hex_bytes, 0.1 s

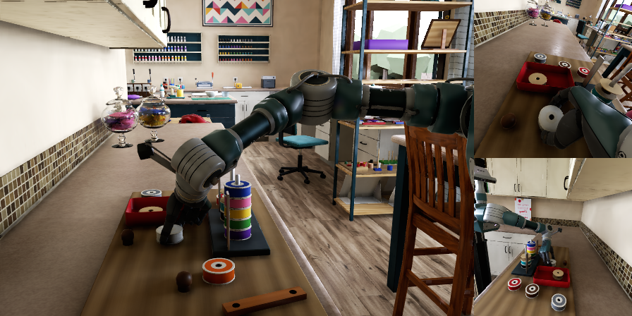R -141 335 799, -40 91 7, 17 0 99, 49, tips 15 14 124, 24 77 126, 6 78 125, -10 42 56, -22 41 51. Base. Camera 366, 0 22 98, 100 0 0

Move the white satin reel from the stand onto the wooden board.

800800800800800800A1C80D7B380080081A80080081A800800800800800800800800800800
